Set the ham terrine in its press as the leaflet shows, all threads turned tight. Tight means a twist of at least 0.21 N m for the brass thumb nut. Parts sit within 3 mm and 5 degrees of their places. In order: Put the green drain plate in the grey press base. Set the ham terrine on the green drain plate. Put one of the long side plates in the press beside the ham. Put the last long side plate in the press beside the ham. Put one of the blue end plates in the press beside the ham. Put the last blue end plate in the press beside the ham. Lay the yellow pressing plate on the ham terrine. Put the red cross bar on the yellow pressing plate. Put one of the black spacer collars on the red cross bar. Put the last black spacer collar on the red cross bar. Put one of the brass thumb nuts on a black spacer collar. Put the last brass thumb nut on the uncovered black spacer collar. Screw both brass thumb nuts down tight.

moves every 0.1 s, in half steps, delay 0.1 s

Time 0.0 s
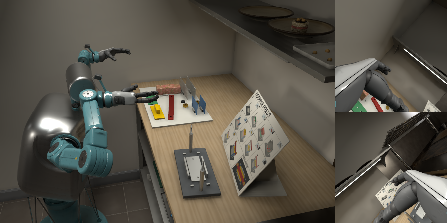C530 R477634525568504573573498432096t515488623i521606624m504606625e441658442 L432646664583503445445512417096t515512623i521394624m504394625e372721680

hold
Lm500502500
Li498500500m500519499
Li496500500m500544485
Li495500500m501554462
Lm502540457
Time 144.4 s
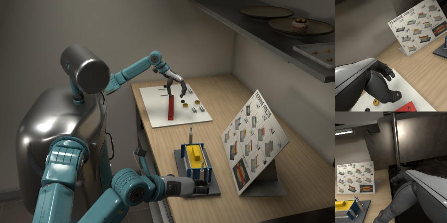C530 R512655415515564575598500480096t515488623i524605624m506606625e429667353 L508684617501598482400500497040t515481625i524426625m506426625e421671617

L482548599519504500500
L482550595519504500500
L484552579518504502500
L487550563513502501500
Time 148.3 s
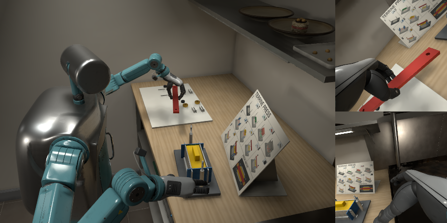C530 R512655415515565575598500480096t515488623i524605624m506606625e429667353 L509684609500600501400500498024t515473624i524433625m506433625e421668618

L518462405
L515468413498498499500e541474502
L516470412e569516486
L520470402498498499500
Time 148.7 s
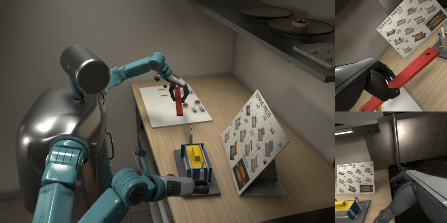C530 R512655415515565575598500480096t515488623i524605624m506606625e429667353 L512677589500600501400500496024t515473624i524433625m506433625e431662618

L521468396498498499500
L521468393498498499500
L518470394498498499500e597492456
L518474394500498500500e585466461
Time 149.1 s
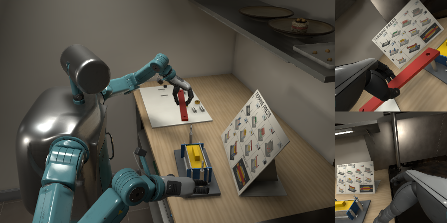C530 R512655415515565575598500480096t515488623i524605624m506606625e429667353 L517671567500600500400500495024t515473624i524433625m506433625e453666609

L520476395500498500500e582454458
L521480393498498499500e577452455
L521484393498496499500e571444449
L519484392e567440445
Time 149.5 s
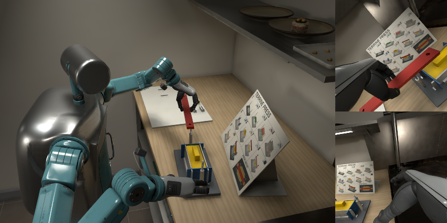C530 R512655415515565575598500480096t515488623i524605624m506606625e429667353 L521668544500600500400500492024t515473624i524433625m506433625e469655600

L518488394500498500500e561436439
L518494394e554436435
L518500394498498499500e546438432
L520508395498496499500e544454424
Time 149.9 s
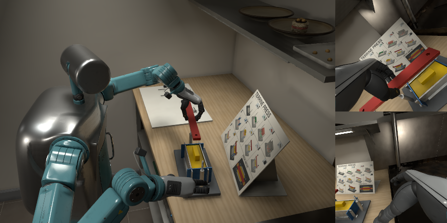C530 R512655415515565575598500480096t515488623i524605624m506606625e429667353 L525667521500600501400500491024t515473624i524433625m506433625e481642586

L518520410e538480427
L513534428
L507536455498500499500
L502532478
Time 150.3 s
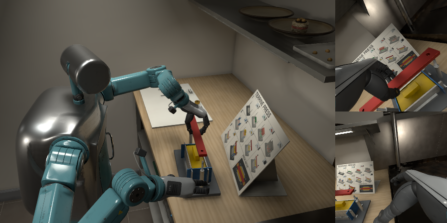C530 R512655415515565575598500480096t515488623i524605624m506606625e429667353 L528673506500600500401500489024t515473624i524433625m506433625e488641573

L501520494
hold
hold
hold
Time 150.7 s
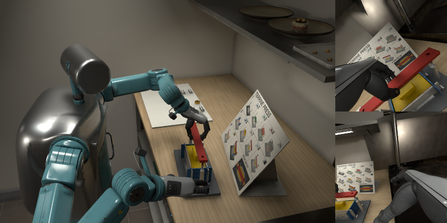C530 R512655415515565575598500480096t515488623i524605624m506606625e429667353 L528676505500600500401500489024t515473624i524433625m506433625e488643572

L499504502499498502500
L501508503
L501508503499498502500
L500508500
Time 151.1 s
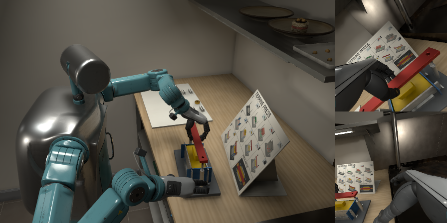C530 R512655415515565575598500480096t515488623i524605624m506606625e429667353 L528677505499600499401499488024t515473624i524433625m506433625e488644573

L500508500
L500508500
L500510500
L498512499t501479494m500510497
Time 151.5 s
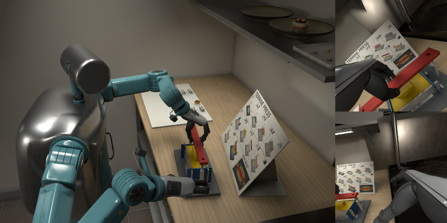C530 R512655415515565575598500480096t515488623i524605624m506606625e429667353 L528679505499600499401499488024t515473624i524433625m506433625e488645573

L498508499
L500502500
hold
hold
L499510497503500499500
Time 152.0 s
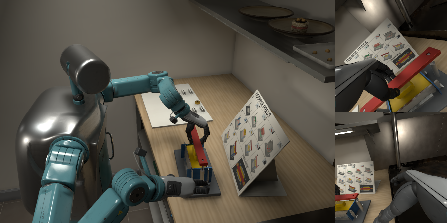C530 R512655415515565575598500480096t515488623i524605624m506606625e429667353 L528681505499600499401499488024t515473624i524433625m507433625e488646573

L499522497504500498500
L499528497
L500528500
L499522502
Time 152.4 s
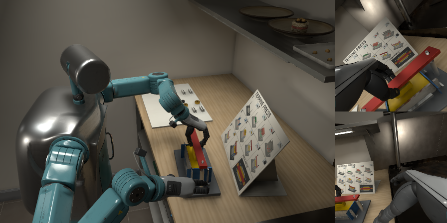C530 R512655415515565575598500480096t515488623i524605624m506606625e429667353 L528686505500600501401500488024t514473624i524433625m507433625e488649572

L500516500t501485496i499509498m500508497
L500510500t500495499i500503499m500503499
L500506500t500501500i500499500m500499500
Lt500501500
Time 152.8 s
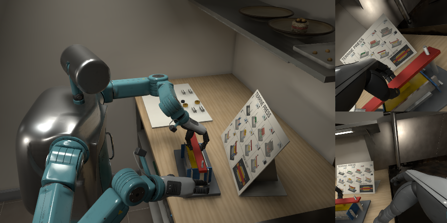C530 R512655415515565575598500480096t515488623i524605624m506606625e429667353 L528689505500600501401500488026t515474625i524433625m507433625e488650573

L500494500t500501500i500498500m500498500
L500480500t500502500i500497500m500498500e501482498
L499462506m500498500
L498450534t500503500m500498500
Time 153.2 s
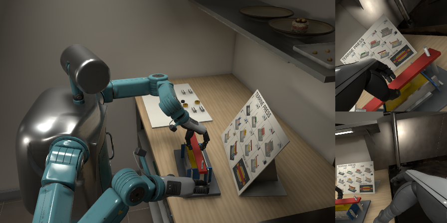C530 R512655415515565575598500480096t515488623i524605624m506606625e429667353 L528686505500600501401500488031t515476625i524430625m507430626e488647573

L497448566
L496458591500498500500t500501500
L494470606
L495482612500496500500t501500500e440494587
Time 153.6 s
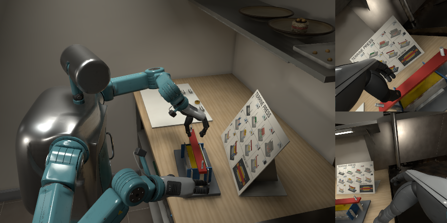C530 R512655415515564575598500480096t515488623i524605624m506606625e429667353 L528677520501600501401501487034t514478625i524429626m507429626e480644588

L494490613e433496583
L494496613e427502577
L494498613501498503500e424506571
L494502613501496503500e422506562
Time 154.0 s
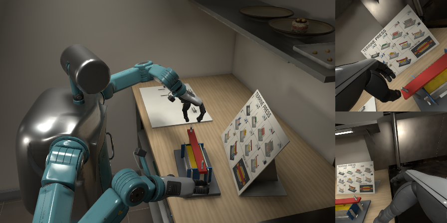C530 R512655415515564575598500480096t515488623i524605624m506606625e429667353 L526675544501600501401501485034t515478625i524429626m507429626e465645604

L496504615500496500500e420506554
L495508616
L493510615500498500500
L494512613500498500500
